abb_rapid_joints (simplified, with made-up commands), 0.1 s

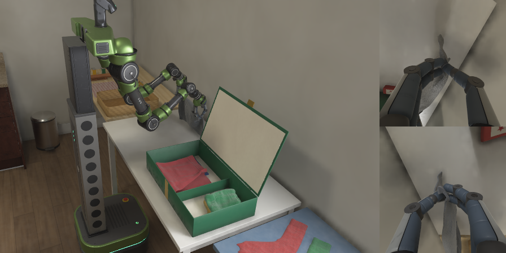R joints -16 18 101 -18 -75 -158, 633 -98 198, 13 0 -99, -98 14 -13, 1, tips 0 -5 145, 12 10 148, -12 15 144. L joints -6 20 106 -15 -80 -160, 641 191 234, 13 0 -99, 95 28 13, 0, tips 0 9 145, 12 -6 146, -12 -6 146. Torso joints 678. Base. Camera -389 -1829 1185, 42 77 -47, 89 -46 5
T_ROB_R: MoveAbsJ [-16.3,18.2,101.4,-17.6,-74.9,-157.6], v10, fine, tool0;
T_ROB_R: g_MoveTo 0.9;
T_ROB_R: Set_thumb [0.0,-5.4,145.3];
T_ROB_R: Set_index [11.5,9.7,147.7];
T_ROB_R: Set_middle [-11.5,15.5,144.1];
T_ROB_L: MoveAbsJ [-6.1,19.8,105.9,-14.8,-80.2,-160.4], v10, fine, tool0;
T_ROB_L: g_MoveTo 0.0;
T_ROB_L: Set_thumb [0.0,8.8,144.8];
T_ROB_L: Set_index [11.5,-5.9,145.9];
T_ROB_L: Set_middle [-11.5,-6.0,146.0];
Set_torso [677.7];
Set_base [0.0,0.0,0.0];

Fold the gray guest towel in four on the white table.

T_ROB_R: MoveAbsJ [-17.1,14.3,103.5,-18.0,-74.5,-156.5], v200, fine, tool0;
T_ROB_R: g_MoveTo 0.0;
T_ROB_R: Set_thumb [0.0,24.4,125.9];
T_ROB_R: Set_index [11.5,-17.5,133.5];
T_ROB_R: Set_middle [-11.5,-0.8,137.4];
T_ROB_L: MoveAbsJ [-6.4,15.6,108.5,-14.9,-79.8,-160.1], v200, fine, tool0;
T_ROB_L: Set_thumb [0.0,-19.8,126.7];
T_ROB_L: Set_index [11.5,16.1,134.0];
T_ROB_L: Set_middle [-11.5,16.8,133.7];
